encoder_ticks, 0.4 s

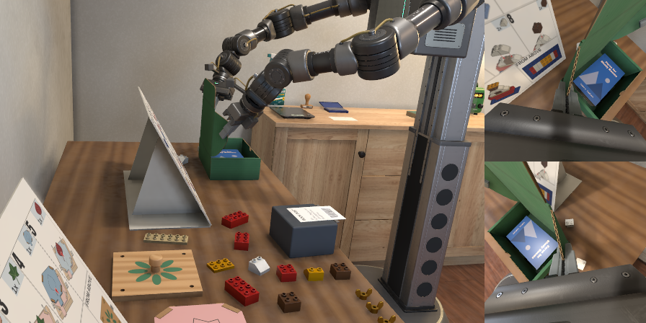R joints 67 27 -93 64 -32 3 -114, 684 -147 155, 37 52 -77, 82 -57 1, 2. L joints 59 30 -79 73 -37 -12 -114, 665 146 156, 43 -47 -77, -75 -66 -1, 2. Torso joints 877. Base. Camera 881 1513 502, -19 -94 -30, -98 17 8
2814,2357,987,2775,1685,2080,754,2,2720,2393,1153,2879,1631,1917,752,2,877,0,0,2048

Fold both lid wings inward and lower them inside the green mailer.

2753,2385,1036,2930,1743,1810,914,0,2658,2387,1180,2996,1699,1659,908,0,877,0,0,2048
